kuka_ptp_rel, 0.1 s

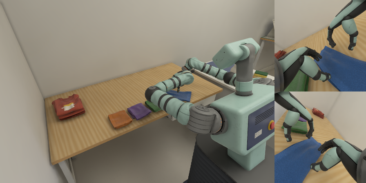R joints 75 44 -36 79 111 -84 16, 630 -94 858, -18 20 -96, 62 79 5, 46, tips 13 10 105, 18 69 106, 4 69 105. L joints 96 33 -70 102 82 -117 154, 576 -22 858, 15 -21 -97, -91 -41 -5, 54, tips 13 -6 104, 17 -73 106, 3 -72 105. Torso joints 130. Base. Camera -200 691 1523, 74 -38 -55, -48 -88 -4

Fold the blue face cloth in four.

R: PTP_REL {A1 0.13, A2 -0.58, A3 -0.04, A4 -0.96, A5 0.43, A6 -0.35, A7 -1.20}
R: GRIP(46.3)
L: PTP_REL {A1 -0.12, A2 -0.43, A3 -0.36, A4 -0.17, A5 -0.33, A6 -0.28, A7 1.18}
L: GRIP(54.2)
